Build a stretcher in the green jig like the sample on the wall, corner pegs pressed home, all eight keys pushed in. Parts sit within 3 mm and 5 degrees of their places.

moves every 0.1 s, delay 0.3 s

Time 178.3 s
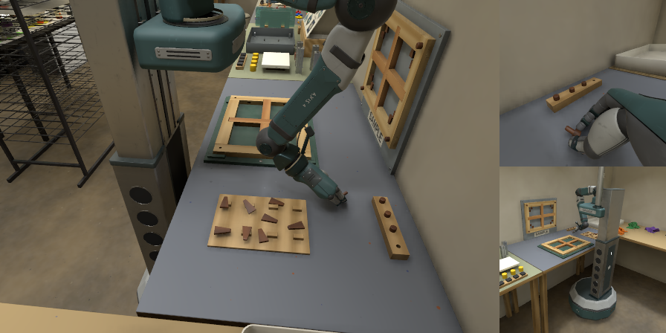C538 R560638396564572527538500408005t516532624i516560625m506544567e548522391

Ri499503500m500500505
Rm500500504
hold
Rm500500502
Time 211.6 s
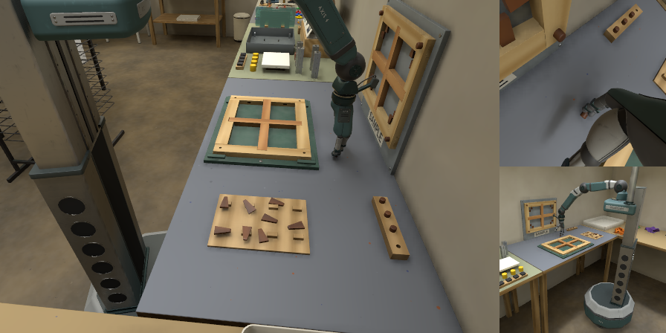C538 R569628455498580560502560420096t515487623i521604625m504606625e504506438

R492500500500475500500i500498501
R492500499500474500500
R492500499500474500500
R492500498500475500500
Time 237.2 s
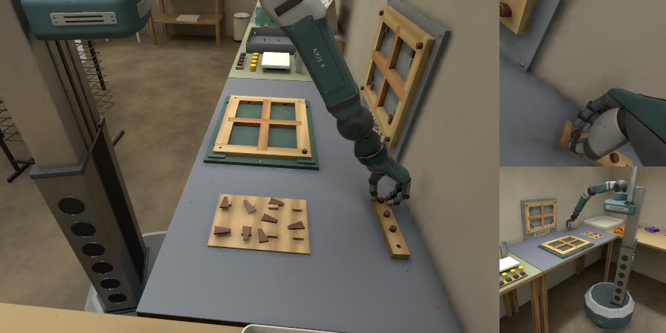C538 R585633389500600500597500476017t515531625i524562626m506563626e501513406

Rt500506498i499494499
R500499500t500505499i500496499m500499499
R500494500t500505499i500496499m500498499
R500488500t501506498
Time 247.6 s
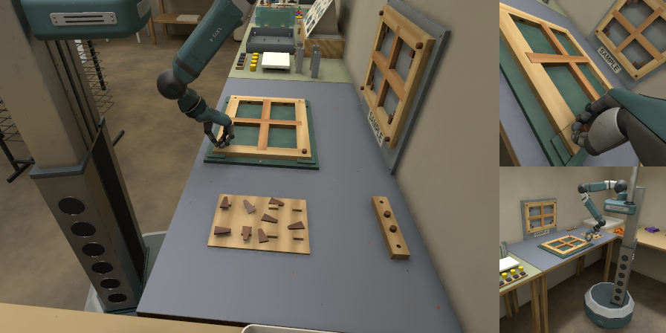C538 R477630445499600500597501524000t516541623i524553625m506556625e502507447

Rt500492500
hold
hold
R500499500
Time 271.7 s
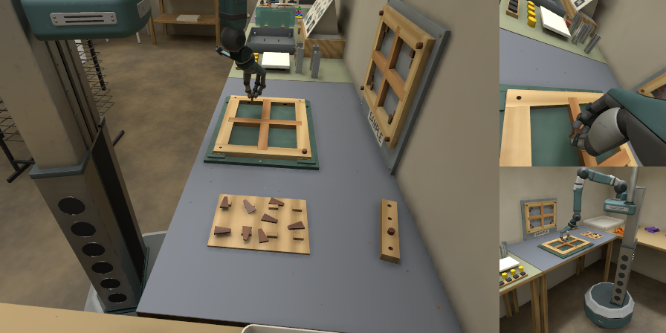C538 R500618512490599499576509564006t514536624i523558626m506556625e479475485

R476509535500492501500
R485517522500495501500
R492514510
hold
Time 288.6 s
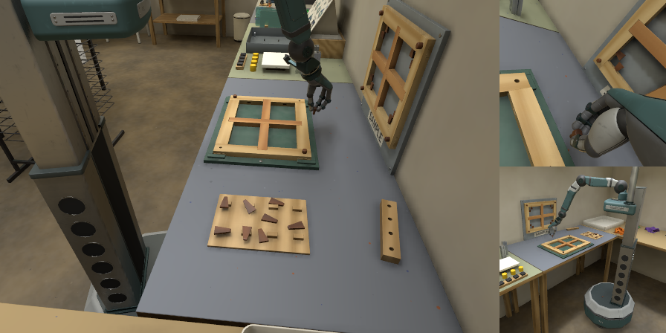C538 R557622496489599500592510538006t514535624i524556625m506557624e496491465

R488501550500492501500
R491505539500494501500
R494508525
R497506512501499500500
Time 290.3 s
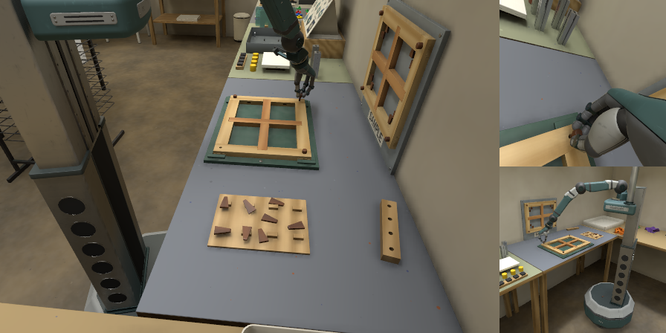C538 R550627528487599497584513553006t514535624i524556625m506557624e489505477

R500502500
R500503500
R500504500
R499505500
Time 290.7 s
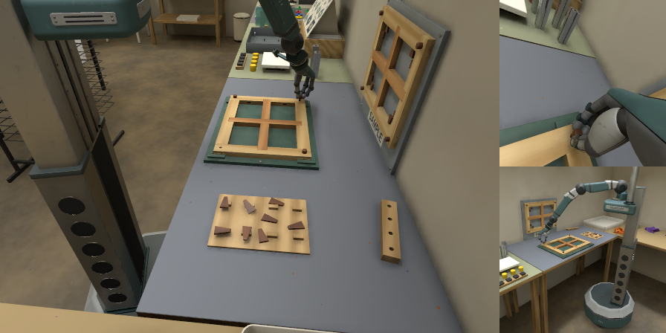C538 R550628528487599497584513553006t514535624i524556625m506557624e489506477

hold
R499503499
hold
hold
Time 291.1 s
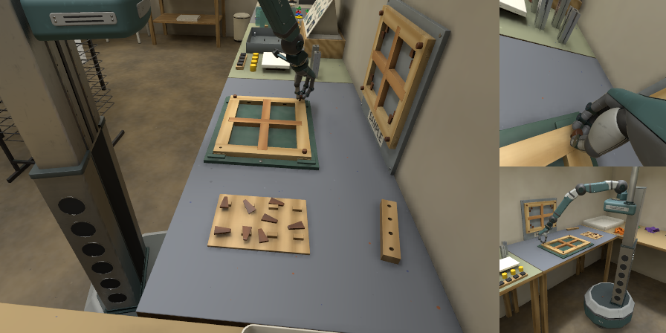C538 R551628529487599497584512553006t513535624i524556625m506556624e488507477

Rt502507498i499496499m500498500
Rt501502500i500499500m500499500
Rt500499500i500501500m500501500
Rt500497500i500503500m500503500
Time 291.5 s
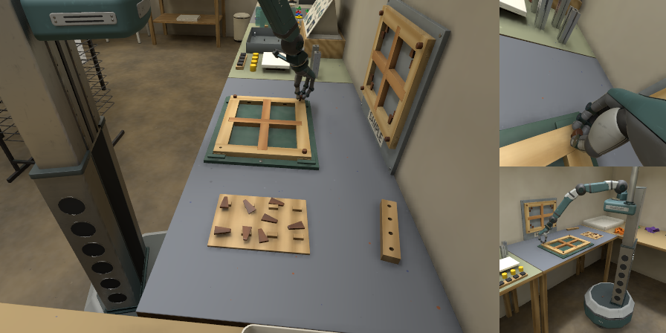C538 R551628528487599497584512553006t513535624i524556625m506556624e488507477

Rt500495500i500505500m500505500
Rt501491500i500511500m500511501
hold
Rt501495500i500506500m501506501
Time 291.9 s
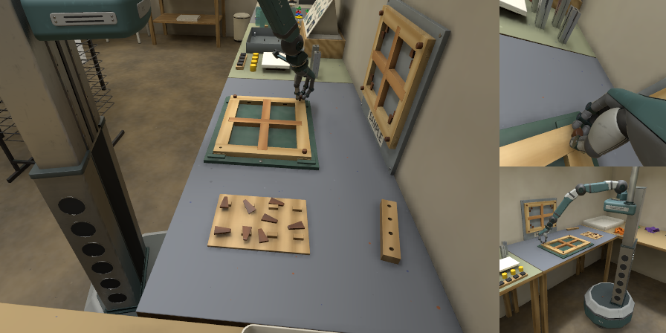C538 R550629528487599497584513553011t513533624i524559625m506559624e488507477

Rt501499500
hold
hold
hold
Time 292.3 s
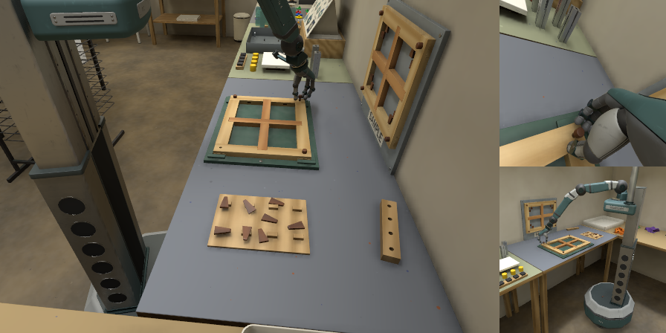C538 R550629528487599497584513553028t514525624i524568625m506568625e488507477

R500499500
R500494500
R501488500
R504488503501497497500
R507492506502495493500
R508496507503495492500
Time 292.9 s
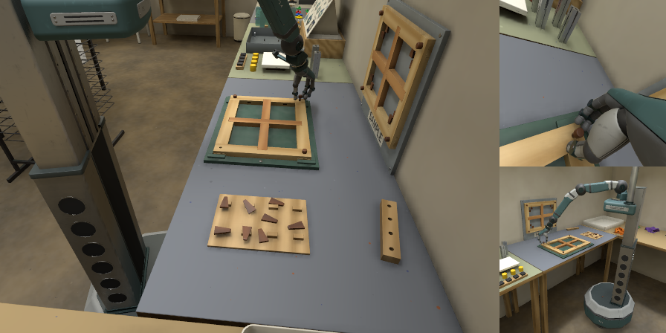C538 R550628528487599497584513553028t515525624i524568625m507568626e489505477

R509498507502495492500
R506500504501497495500
R502500502501499498500
hold
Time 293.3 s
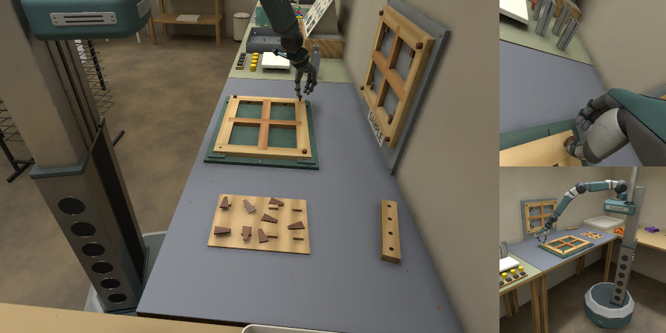C538 R554624531496600499581504558028t515525624i524568625m507568626e488504477

hold
hold
R501501500
R501501501
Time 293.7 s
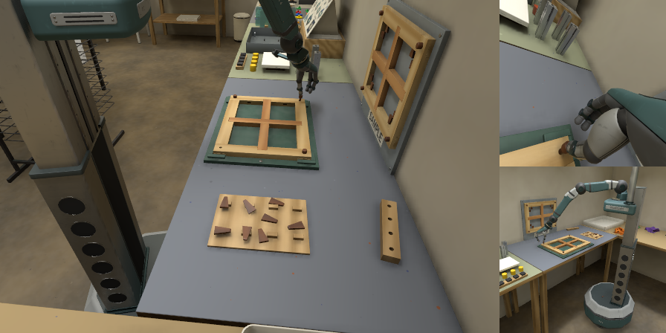C538 R555624532500600500580501560028t515525624i524568625m507568626e488505477

R501502500
R500503500
R499504499t500499500
hold
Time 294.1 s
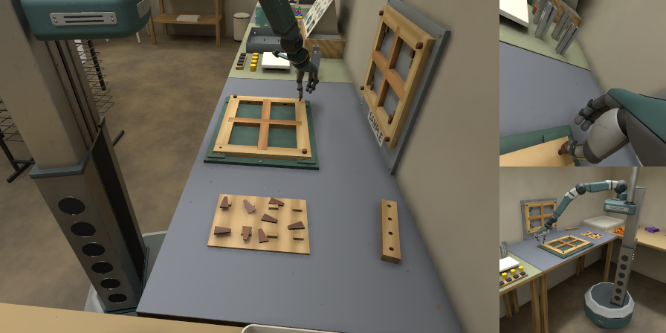C538 R555624532499600500580501560028t515526624i524568625m507568626e488505477

R498503498
hold
R499503499
hold
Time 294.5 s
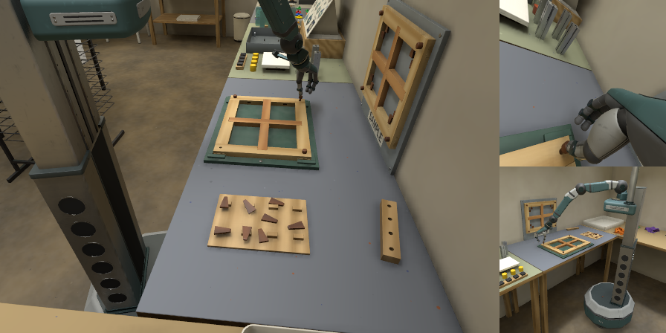C538 R555625532499600500580501560028t515525624i524568625m507568626e488505477

hold
hold
Rt501501500
hold
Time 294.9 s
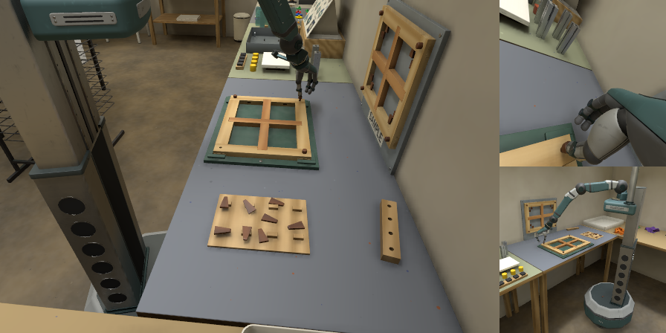C538 R555625531499600500580501560029t515524624i524568625m507568626e488505477

R500504500t501502500
R501506500
R501507500
R501505500
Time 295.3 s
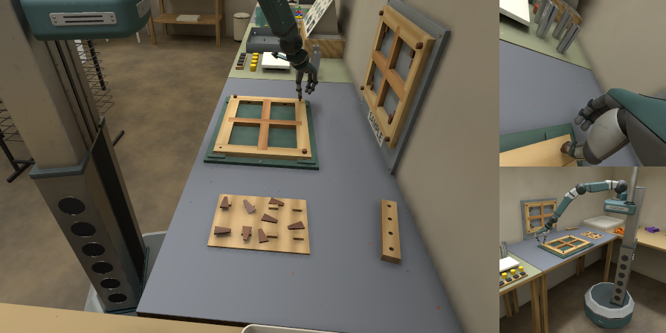C538 R555625531499600500580501560029t515524624i524568625m507568626e488505477

R500505500t500503500
Rt500504500
hold
Rt500505500
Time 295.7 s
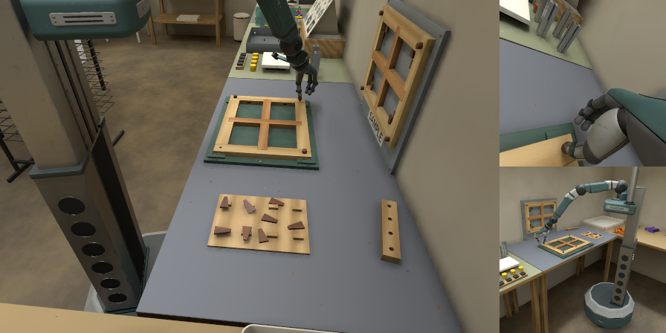C538 R555626531499600499580501560030t515523625i524568625m507568626e488507477

Rt500506499
R501506500
R502508501t500507499
R502510501
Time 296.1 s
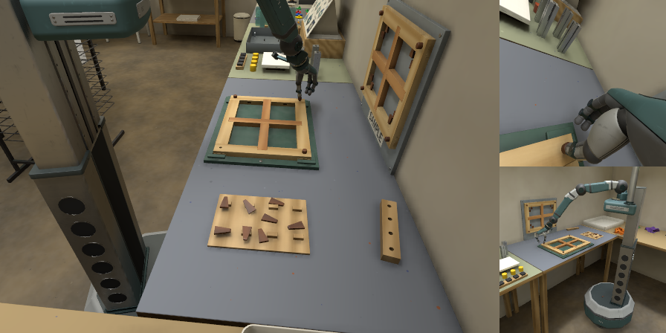C538 R555626531499600499580501560030t515523625i524568625m507568626e488507477

R502512501501500499500t501509499
R502514501t502510499
R501516501t503512498
Rt503510498
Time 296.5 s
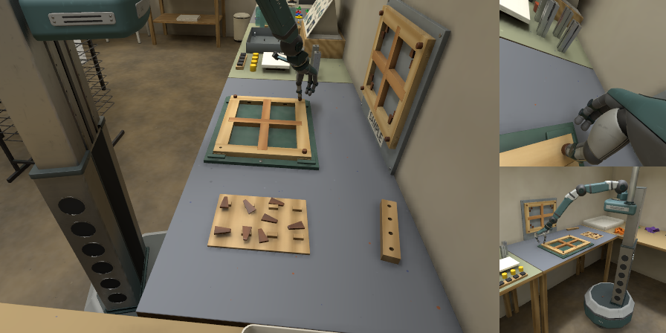C538 R555627531499600499580501560033t513520625i524568625m507568626e488509477

Rt503512498
Rt503513498
R501511501t504513498
R501508501t504514498
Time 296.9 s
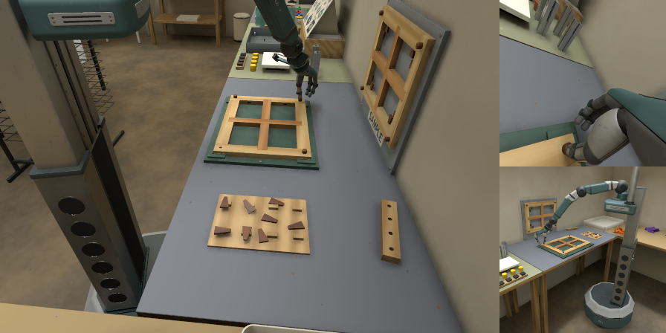C538 R555628531499600499580501560031t514522625i524568625m507568626e488510477

R501497501
R500483502t504514498
R495469503502501500500t504513497
R482466500502503502500t500499500
R464475499503505506500t498492501
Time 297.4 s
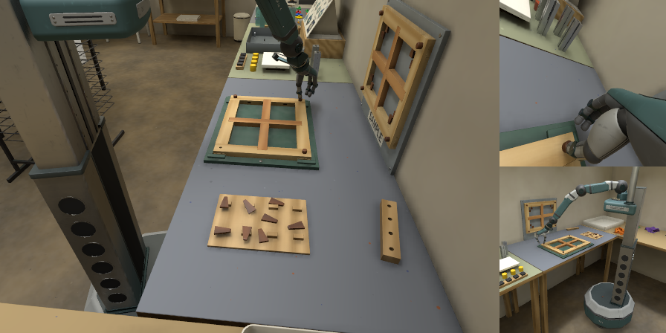C538 R555627531499600499580502560026t516528624i524568625m507568626e488509477

R448488499503507510500t497490502
R440495500503509512500
R438496501503509512500
R437496501503508511500
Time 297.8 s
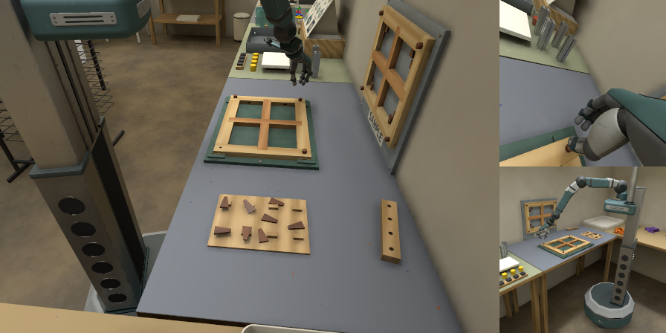C538 R541615532491600504584505554024t516529624i524568625m507568626e486488480

R436496501502508511500t500499500
R436497501501508512500
R436497501501507511500
R436497501500507511500
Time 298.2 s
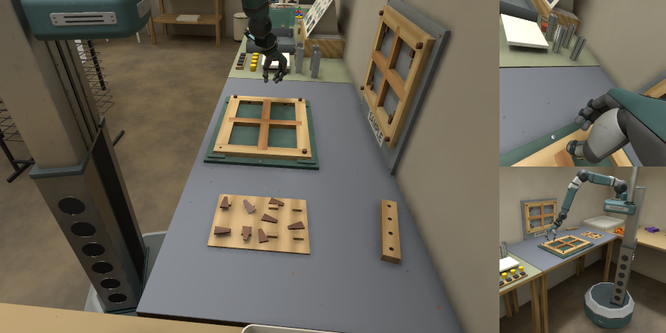C538 R514613533477597511588516544027t515526624i524568625m507568626e478477486

R436497502500507511500
R435498501499506511500
R436500500498506510500
R436503498497506510500
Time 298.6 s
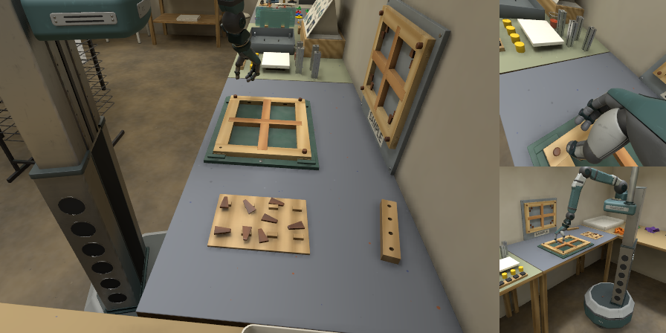C538 R487612534463592516589530535028t515525624i524568625m507568626e468471493

R435506497496507510500
R436510495495508510500
R437513493494508509500
R438517491493509509500
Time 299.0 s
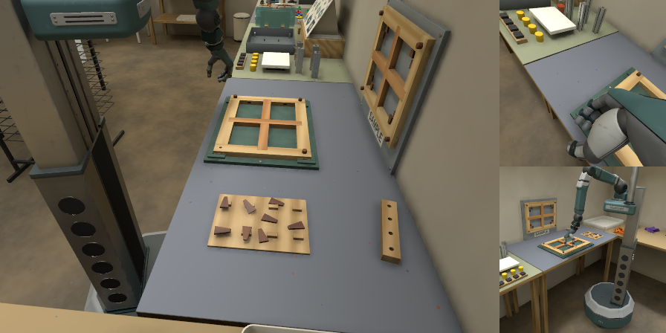C538 R460612534452586517586544525028t515525624i524568625m507568626e454469500

R439521489491510508500
R441523488491510506500
R443524487490509505500
R447524487491508503500
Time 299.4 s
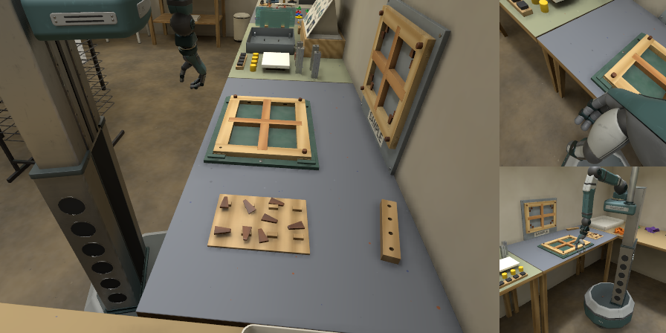C538 R434619531443581516582557508028t515525624i524568625m507568626e438474507

R454521488492507502500
R465516491493505501500
R477510495496503500500
R489505497498502500500
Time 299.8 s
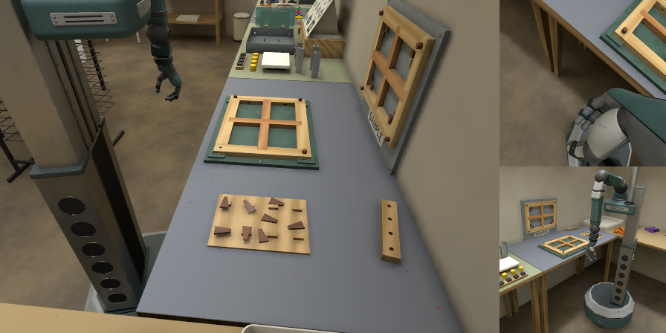C538 R411629526440579513579561491028t515525624i524568625m507568626e419482511

hold
hold
hold
hold
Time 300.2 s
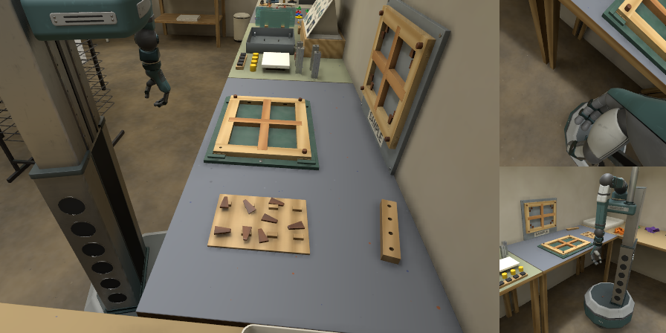C538 R405632525441580511578560485028t515525624i524568625m507568626e413485511

R504500496493502499500
R509501491486505498500
R513502488481507498500
R514502486478509497500
R515502486477509497500
